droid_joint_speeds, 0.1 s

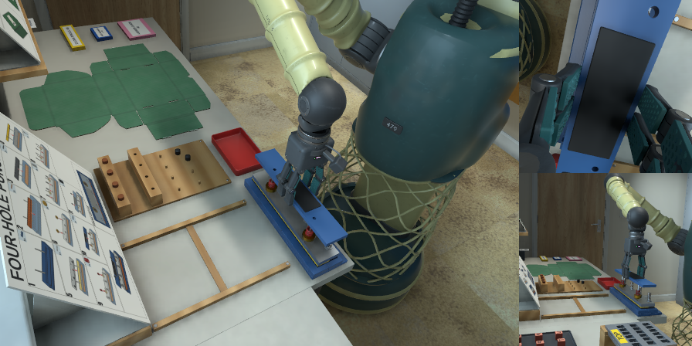R joints 133 26 56 117 -59 -65 -2, 601 -9 125, 2 0 -100, 97 -26 1, 56. Torso joints 441. Base. Camera 1132 301 756, -55 -45 -70, -70 71 11

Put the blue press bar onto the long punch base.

[-0.04, -0.02, -0.03, -0.02, 0.00, 0.00, -0.01, 0.63, -0.001, 0.000, 0.000, 0.00]
